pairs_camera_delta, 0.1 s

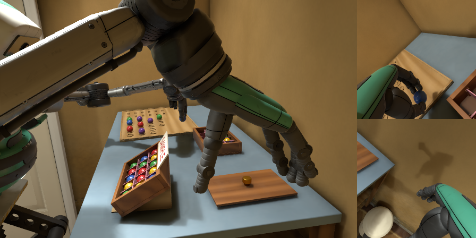R 85 72 318, 5 96 27, 97 -11 21, 96, tips 15 -12 123, 21 106 124, 4 106 125, -13 107 122, -28 104 102. L 17 -12 1067, 9 87 48, -11 49 -87, 22, tips 15 -29 124, 23 -65 125, 7 -66 126, -10 -42 57, -22 -41 52. Base. Camera 377, -5 -96 -28

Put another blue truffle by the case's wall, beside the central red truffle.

R: position x=+0 y=+0 z=+0 rotation rx=+0.1 ry=+0.0 rz=+0.0 index index_x=+0 index_y=+0 index_z=+0 ring ring_x=+0 ring_y=+0 ring_z=+0 | L: position x=+35 y=+18 z=-47 rotation rx=-0.7 ry=-6.4 rz=-1.2 grip=-15 thumb thumb_x=+0 thumb_y=-7 thumb_z=-2 index index_x=+0 index_y=+2 index_z=-1 middle middle_x=+0 middle_y=+3 middle_z=-1 ring ring_x=+0 ring_y=+1 ring_z=+1 little little_x=+0 little_y=+0 little_z=+0 | base forward=+0 left=+0 turn_left=+0.0
